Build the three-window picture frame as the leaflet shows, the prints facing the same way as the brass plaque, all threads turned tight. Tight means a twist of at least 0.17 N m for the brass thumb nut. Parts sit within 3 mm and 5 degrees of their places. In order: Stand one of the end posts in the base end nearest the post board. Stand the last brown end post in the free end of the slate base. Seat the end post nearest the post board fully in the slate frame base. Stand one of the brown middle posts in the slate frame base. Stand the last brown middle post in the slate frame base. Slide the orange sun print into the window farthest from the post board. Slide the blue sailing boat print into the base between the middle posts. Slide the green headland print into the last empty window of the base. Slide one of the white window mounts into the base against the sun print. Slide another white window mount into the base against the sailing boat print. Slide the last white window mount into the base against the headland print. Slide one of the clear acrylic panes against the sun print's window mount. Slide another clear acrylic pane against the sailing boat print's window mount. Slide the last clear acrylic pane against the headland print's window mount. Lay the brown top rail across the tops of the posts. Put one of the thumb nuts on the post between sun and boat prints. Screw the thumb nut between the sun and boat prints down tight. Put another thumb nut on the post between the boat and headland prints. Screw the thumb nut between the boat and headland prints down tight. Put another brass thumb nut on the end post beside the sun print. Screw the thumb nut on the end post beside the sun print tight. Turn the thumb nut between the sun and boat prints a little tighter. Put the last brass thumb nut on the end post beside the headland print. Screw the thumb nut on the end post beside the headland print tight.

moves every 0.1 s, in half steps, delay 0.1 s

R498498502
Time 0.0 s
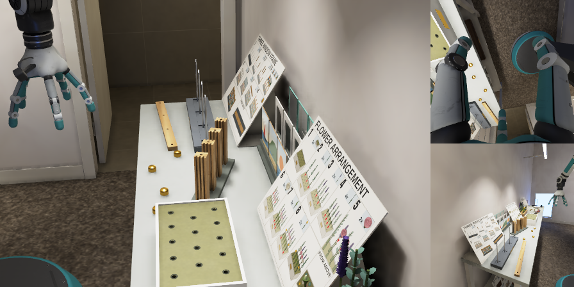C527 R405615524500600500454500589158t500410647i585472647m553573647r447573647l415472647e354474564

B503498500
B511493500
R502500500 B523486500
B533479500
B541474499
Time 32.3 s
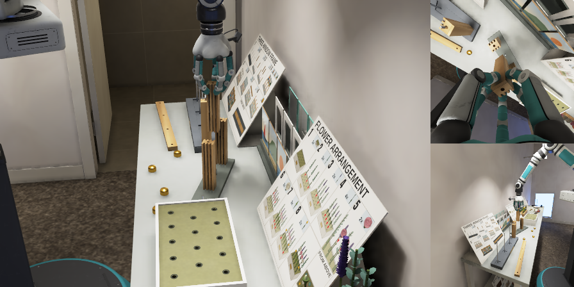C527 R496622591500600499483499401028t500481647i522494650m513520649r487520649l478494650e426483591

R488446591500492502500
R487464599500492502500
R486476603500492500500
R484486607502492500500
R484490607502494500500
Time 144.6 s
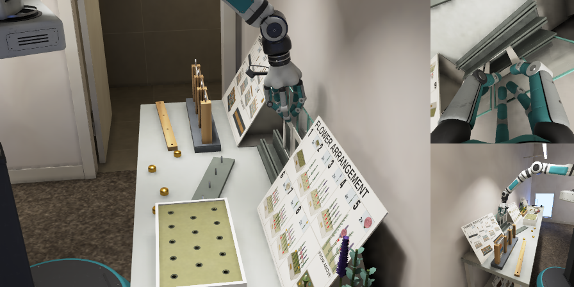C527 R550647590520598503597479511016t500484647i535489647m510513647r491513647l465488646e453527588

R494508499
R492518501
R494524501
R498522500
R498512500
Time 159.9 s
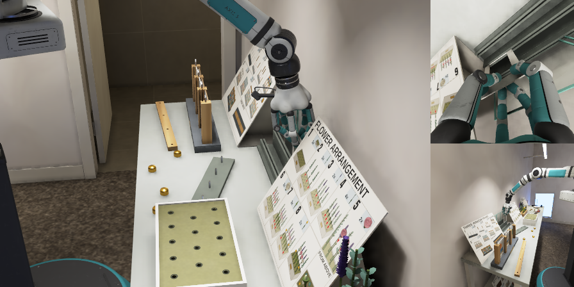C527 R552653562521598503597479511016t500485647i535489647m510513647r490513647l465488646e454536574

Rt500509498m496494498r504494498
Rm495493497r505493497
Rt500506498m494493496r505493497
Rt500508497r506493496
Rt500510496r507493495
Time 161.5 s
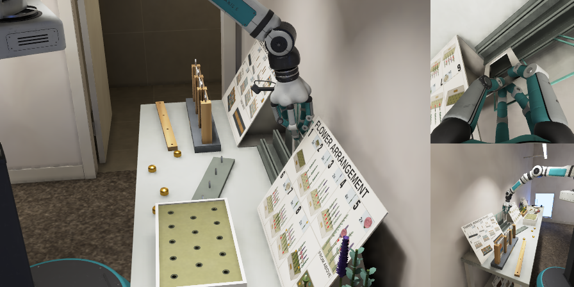C527 R551644562521598503597479511002t500495645i529491647m507509647r494509647l471490646e453529575

R461436536
R449442562500500502500
R440450579
R437456583
R437462583500498502500
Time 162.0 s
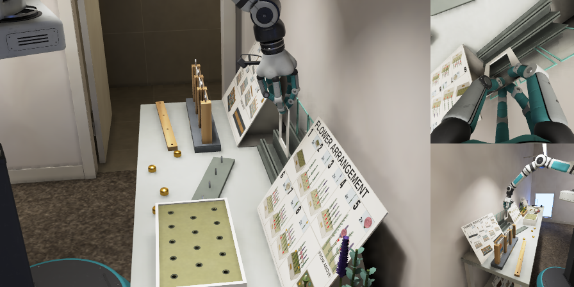C527 R540631576521598502597479511002t500495645i529491647m507509647r494509647l471490646e445506583

R437466583
R437468585
R437466585500500502500
R437466583
R437468583502500502500
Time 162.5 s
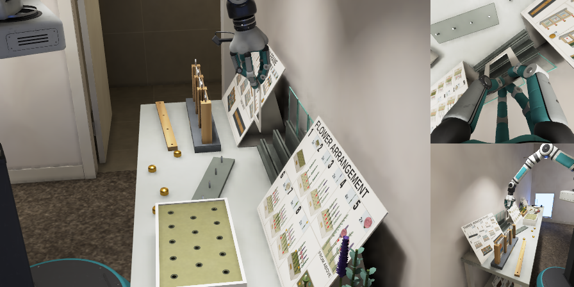C527 R523622598520598502597480512002t500495645i529491647m507509647r494509647l471490646e434491594

R437468583
R437468583
R437468583500500502500
R437470583
R437470585
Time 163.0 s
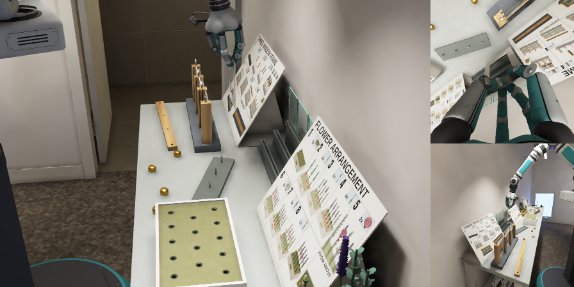C527 R505613623519598502597481512002t500495645i529491647m507509647r494509647l471490646e422481603

R437472585502500502500
R435478582
R438488579
R453516561
R469544539
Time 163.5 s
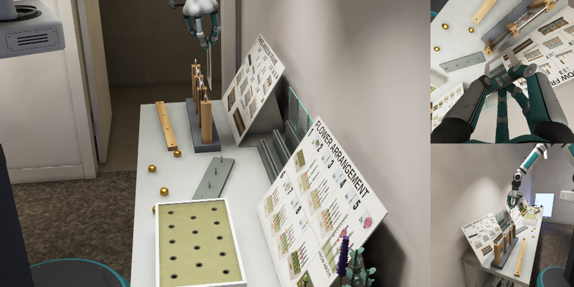C527 R489610644518598502598482512002t500495645i529491647m507509647r494509647l471490646e413477611

R485548518502500502500
R495534503
R499516496
hold
hold
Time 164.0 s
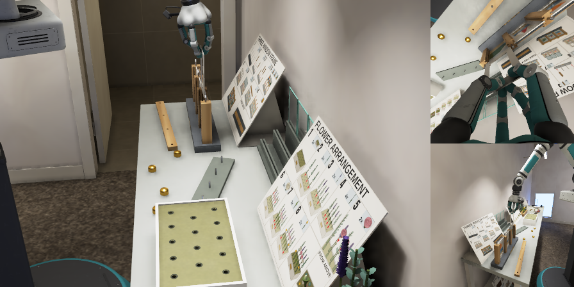C527 R487619646517598502598483512002t500495645i529491647m507509647r494509647l471490646e416480614

hold
hold
R500498498
R501498496
R501498494
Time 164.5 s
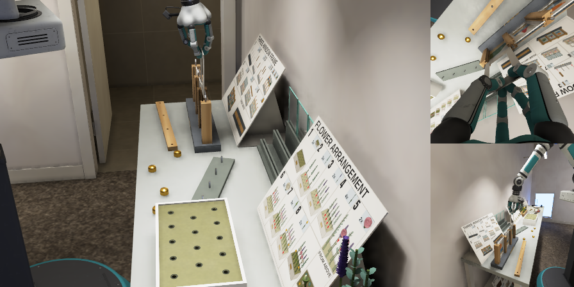C527 R487619646517598502598483512002t500495645i529491647m507509647r494509647l471490646e417480614

hold
hold
hold
R500502498
R500508500500498498500
R500512500
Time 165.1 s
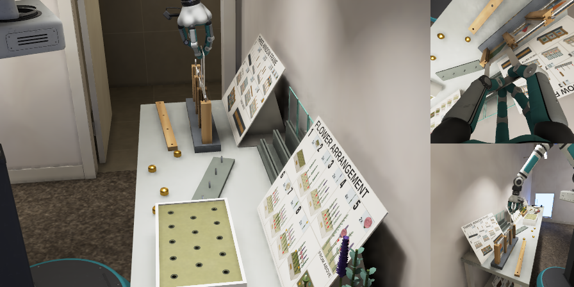C527 R488620646518598502598482512002t500495645i529491647m507509647r494509647l471490646e417481614

R500512498
R500512498
R498512498
hold
hold
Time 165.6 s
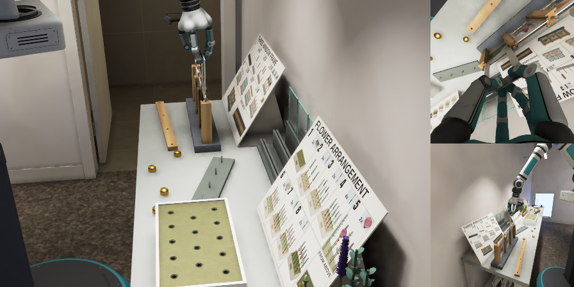C527 R488623646518598503598482513002t500495645i529491647m507509647r494509647l471490646e419482615

R499498496
hold
hold
hold
R498508498
R498522498
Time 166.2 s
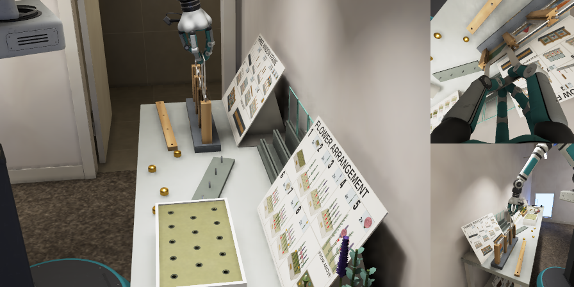C527 R488624646518598503598482513002t500495645i529491647m507509647r494509647l471490646e419483615

R498538498
R498552498
R500560498
R498562498
R498562498
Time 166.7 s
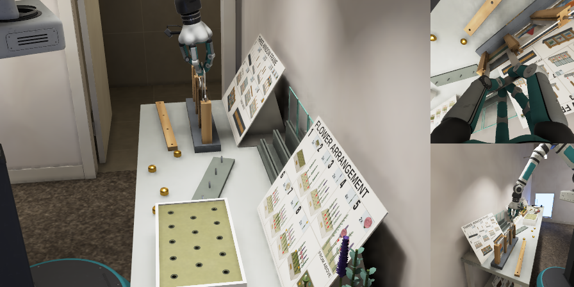C527 R488636646518598502598482513002t500495645i529491647m507509647r494509647l471490646e427491619

R498560498
R498554498
R498544498
R498530498
R498516498
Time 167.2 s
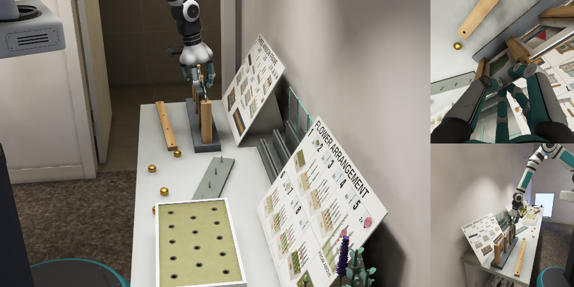C527 R488651646518598502598482513002t500495645i529491647m507509647r494509647l471490646e433500622

R498506498
hold
hold
Rt500492500i506498500m503505500r497504500l494498500
Rr497505500
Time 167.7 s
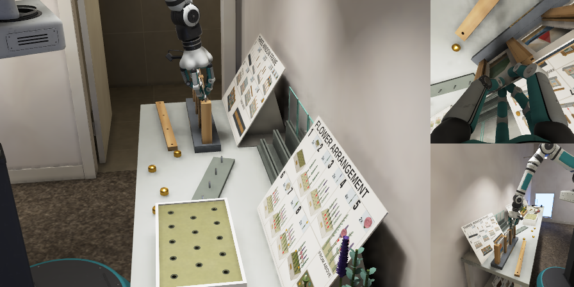C527 R488652646518598503598482513006t500491645i531490647m508510647r493510647l468490646e433501623

Rt500492499m503505500r497505500
Rt500492501m502502500
Rt500496502r499501500
Rm500499500
Rt500501501m499500500
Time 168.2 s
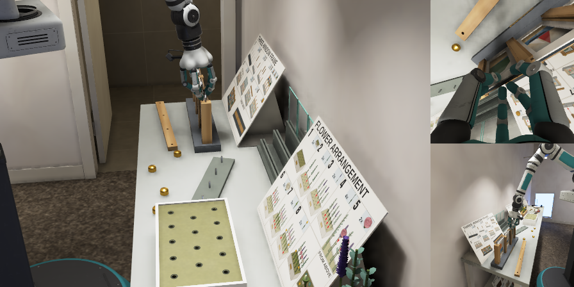C527 R488652646518598503598482513017t500483646i535489647m510513647r491513647l465488646e433501623

hold
hold
R500486498
R503470496
R514448490500500498500
R529436483501500496500
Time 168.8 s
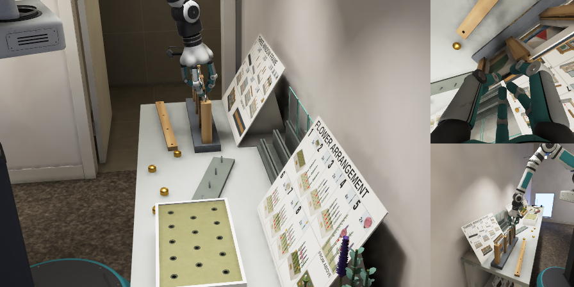C527 R490645645519598503597481513016t500484647i535489647m509513647r491513647l465488646e431497621

R556444471501500494500
R582462461499502492500
R597478456499502492500
R599486456501500492500
R599490454501500492500
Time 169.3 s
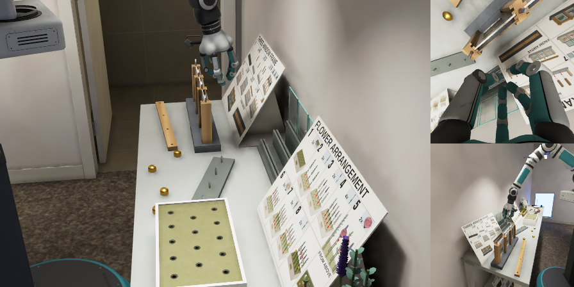C527 R511637637525597503596475512016t500484647i535489647m509513647r491513647l465488646e435497613

R597492454501500492500
R597496454501500494500
R597498456499502492500
R599498456500502490500
R597500458502500490500
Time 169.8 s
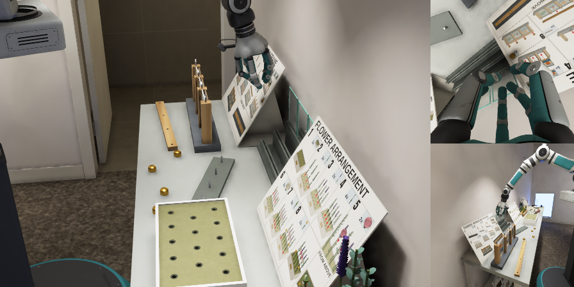C527 R541636624532595504594468511016t500484647i535489647m509513647r491513647l465488646e444508606

R590504459501500492500
R579508463
R555510475
R531512485
R511506494501500496500
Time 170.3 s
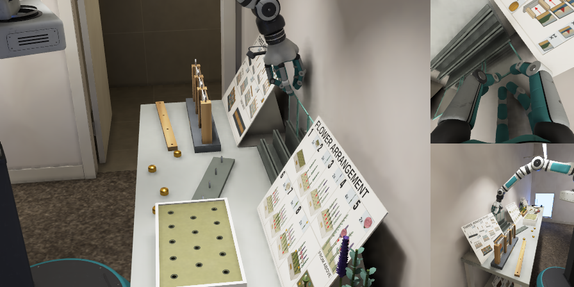C527 R556639618534594504593466511016t500484647i535489647m509513647r491513647l465488646e451523602

hold
hold
hold
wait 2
R496498499
R496498501
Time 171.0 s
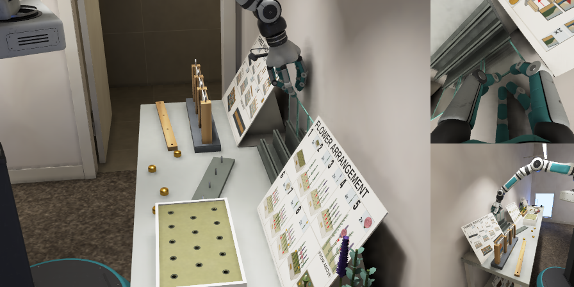C527 R557639617535594504593465511016t500484647i535489647m509513647r491513647l465488646e451523602

hold
hold
hold
R498504498500502500500
R498512498
R498518500
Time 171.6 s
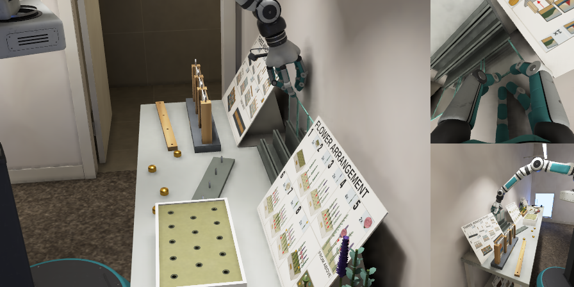C527 R557640617535594504593465510016t500484647i535489647m509513647r491513647l465488646e452524602

R498520500
R496520499
R496516499
R498506500
hold
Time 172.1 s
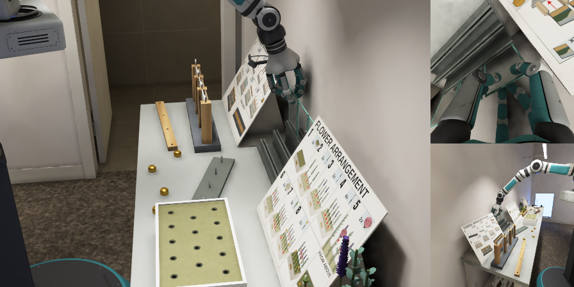C527 R556646617535594504593465510016t500484647i535489647m509513647r491513647l465488646e452527602

hold
hold
Rt500510499i494502500m497495499r504495499l506502500
hold
Rt500510498m496494499r504494499
Rm495494497r505493497
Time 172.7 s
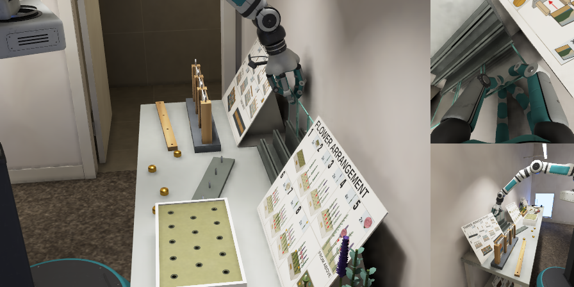C527 R556646618535594504593465510005t500492646i530490647m507510647r493510647l470490647e452527602

Rt500507497m494493496r505492496
Rt500509495m494492495r506492495
Rt500510493
Rt500511492
Rt500512492
Rt500513492
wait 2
R498488500
R498478500
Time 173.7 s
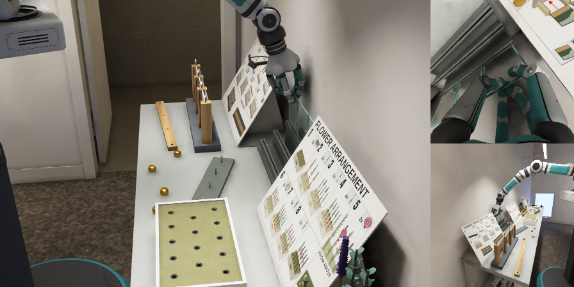C527 R556644618535594504593465510002t500494645i529491647m507509647r494509647l471490646e452527602

R496468499
R492466499
R476466496
R458464495
R442452494
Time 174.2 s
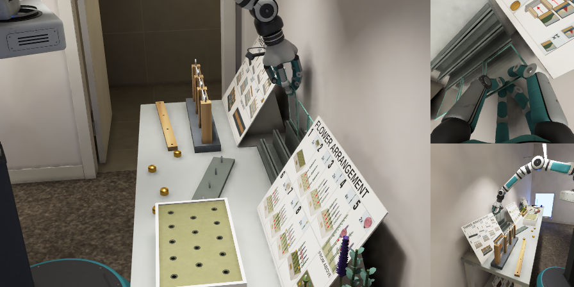C527 R552637617535594504593465510002t500494645i529491647m507509647r494509647l471490646e449517602

R434438493500500502500
R428428492499500504500
R423428497499500506500
R422436517499500506500
R424448540499500506500
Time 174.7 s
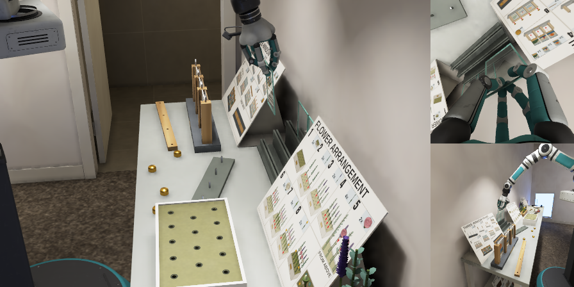C527 R533620617533594504594467510002t500494645i529491647m507509647r494509647l471490646e436494601

R432468563
R441484583499500504500
R446494592499500506500
R446494592501498506500
R446494590501498504500
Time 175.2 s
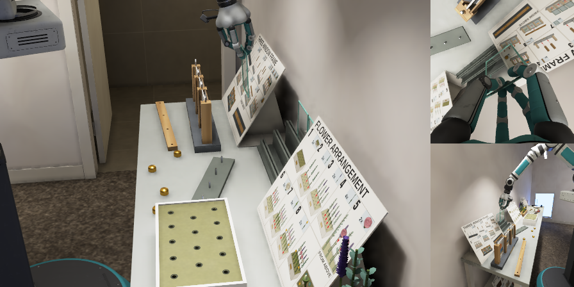C527 R517615638529596503595471511002t500494645i529491647m507509647r494509647l471490646e427487610

R446494590501500504500
R446496590499500504500
R446496590499500504500
R446494590501500504500
R446494588501500504500
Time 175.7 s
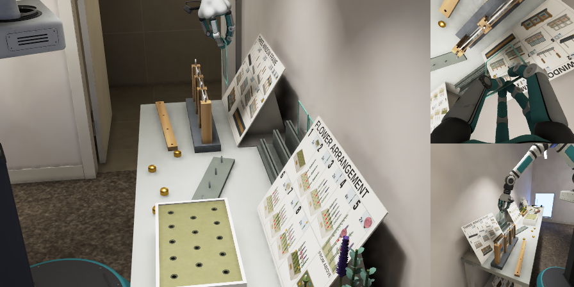C527 R502615663526597502596474511002t500494645i529491647m507509647r494509647l471490646e421486621

R446494588501498504500
R446494588501498504500
R446496588501500504500
R448496590499500504500
R448494590499500504500
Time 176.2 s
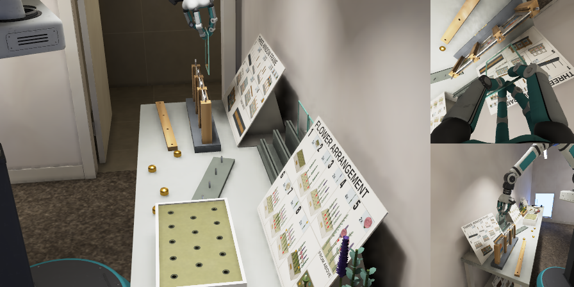C527 R488614688522597502597478512002t500494645i529491647m507509647r494509647l471490646e415489632

R449496587501500504500
R458510568
R470522548502498502500
R484526522
R495520505
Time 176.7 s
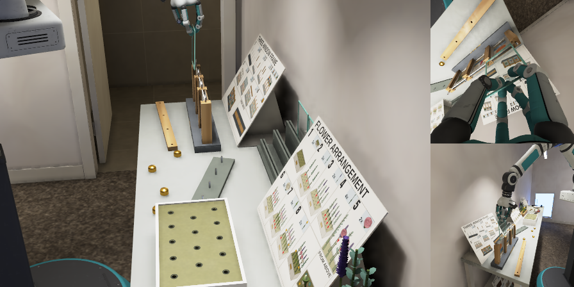C527 R478618704520598502597480512002t500494645i529491647m507509647r494509647l471490646e413494641

R499512496
hold
hold
hold
hold
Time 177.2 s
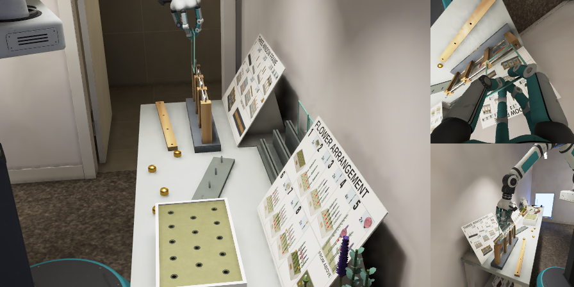C527 R478619704520598503597480512002t500494645i529491647m507509647r494509647l471490646e413495642

hold
R501496494
hold
hold
hold
R498502498502502498500
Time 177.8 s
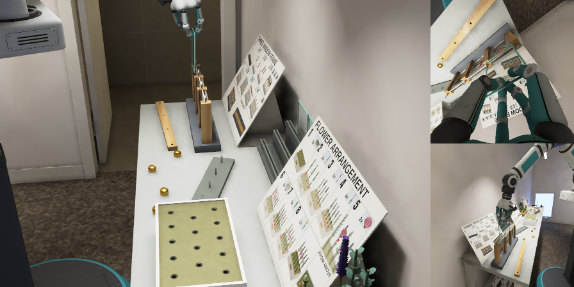C527 R478619704520598503597480512002t500494645i529491647m507509647r494509647l471490646e413494641

R498506500503502494500
R498510498
R500512498
R501512496
R498510498
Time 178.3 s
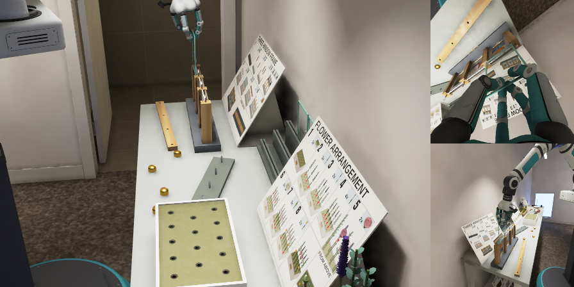C527 R478622704522597504597478511002t500494645i529491647m507509647r494509647l471490646e413496642

R498506498
hold
hold
hold
R499506496
R499518496
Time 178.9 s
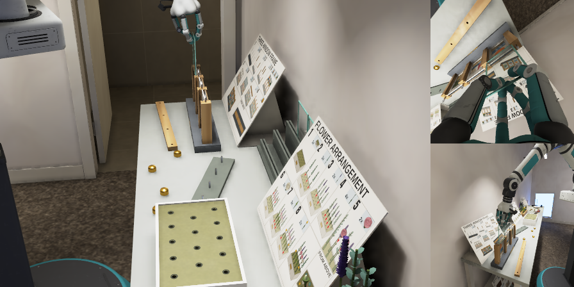C527 R478624704522597504597477511002t500494645i529491647m507509647r494509647l471490646e414496643

R498538498
R500552498
R498560498
R499560496
R498560498
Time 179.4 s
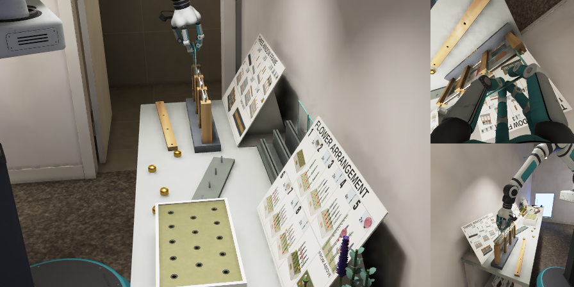C527 R478637704522597503597478511002t500494645i529491647m507509647r494509647l471490646e417505647

R498558498
R498552498
R498542498
R499528496
R499516496
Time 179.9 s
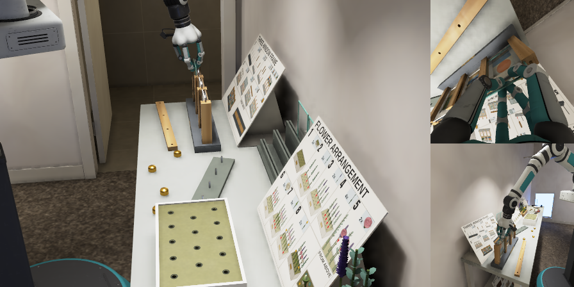C527 R478651704522597503597478511002t500494645i529491647m507509647r494509647l471490646e420514650

R500504498
R498500498
hold
hold
Rt500492500i506498500m503504500r497504500l494498500
